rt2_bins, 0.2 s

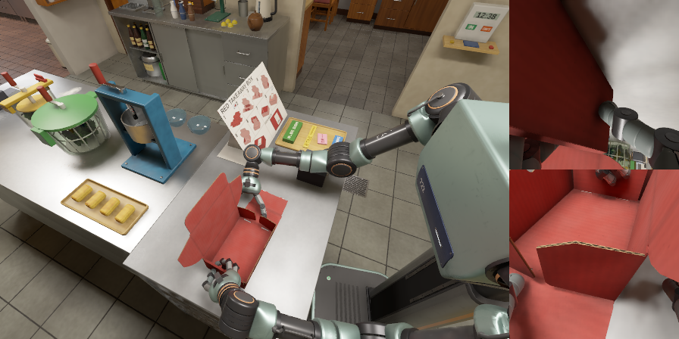R 582 -69 20, -3 87 -49, 99 8 9, 126, tips 0 -73 145, 12 71 147, -12 71 146. L 620 137 44, 47 -53 -71, 65 75 -13, 11, tips 0 13 145, 12 -20 144, -12 -11 146. Base. Camera 451 344 796, 14 -63 -76, -98 -20 -1

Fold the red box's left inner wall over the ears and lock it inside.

0 128 128 128 128 128 128 2 128 128 128 128 128 128 128 128 128 128 127 123 136 138 135 240 128 128 128 128 131 128 128 129 128 128 128 128
